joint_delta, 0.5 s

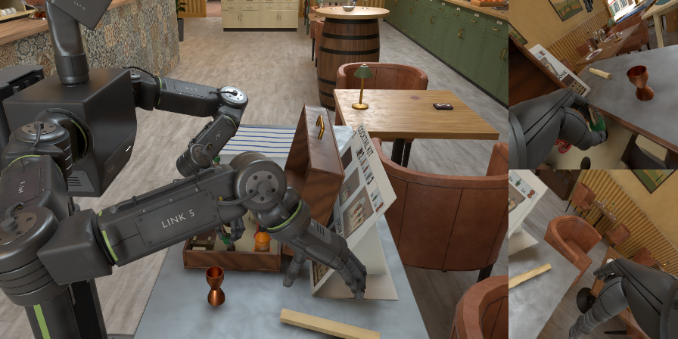R joints 83 70 -70 93 74 -70 24, 574 -395 256, 0 0 -100, 100 0 0, 81, tips 13 -10 103, 18 89 104, 3 90 105, -11 90 102, -24 88 86. L joints 74 28 -104 130 20 -71 92, 380 -44 78, 4 -19 -98, -89 44 -12, 19, tips 13 -23 104, 20 -54 105, 5 -54 105, -9 -36 47, -18 -35 43. Torso joints 730. Base. Camera 516 -894 694, -7 89 -45, 100 8 -1

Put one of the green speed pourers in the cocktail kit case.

L483568511468544665509485t501488497i499506498m500504499r500501500l500500500 B500500500
